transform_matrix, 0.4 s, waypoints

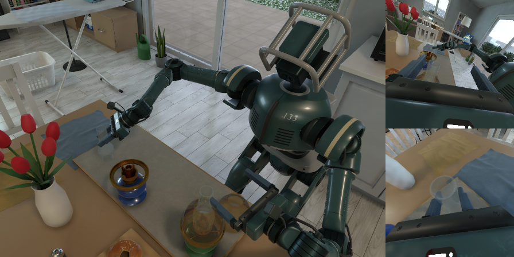R 577 -453 118, 75 -32 -57, -39 -92 0, 38. L 485 139 331, -3 -100 -7, -98 2 17, 110. Base. Camera 857 386 880, -52 -56 -64, -76 65 4
right matrix: 0.529 -0.389 0.754 0.577 -0.224 -0.921 -0.318 -0.453 0.819 -0.001 -0.574 0.118; gripper: 0.038
left matrix: 0.173 -0.984 -0.034 0.485 -0.075 0.021 -0.997 0.139 0.982 0.175 -0.070 0.331; gripper: 0.110
base: 0.000 0.000 0.000

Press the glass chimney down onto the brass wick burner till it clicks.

right matrix: 0.532 -0.381 0.756 0.576 -0.220 -0.924 -0.311 -0.448 0.818 -0.001 -0.575 0.135; gripper: 0.028
